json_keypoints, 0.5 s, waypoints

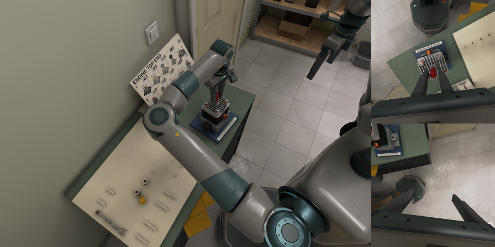R 354 -401 327, 0 0 -100, 0 -100 0, 128. L 582 -33 220, 0 0 -100, -2 100 0, 30. Base. Camera 168 412 988, 44 -27 -86, -62 -78 -6
{"right": {"points": [354.2, -401.3, 447.3, 353.9, -327.2, 327.4, 353.9, -475.2, 327.2]}, "left": {"points": [582.3, -33.3, 340.0, 581.8, -8.3, 220.0, 582.8, -58.0, 220.0]}, "base": [0.0, 0.0, 0.000]}

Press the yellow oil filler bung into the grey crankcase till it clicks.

{"right": {"points": [354.0, -401.3, 447.3, 353.7, -327.2, 327.3, 353.7, -475.2, 327.2]}, "left": {"points": [581.4, -32.6, 389.0, 580.8, -3.6, 269.0, 582.0, -61.4, 268.9]}, "base": [0.1, 0.2, 0.000]}
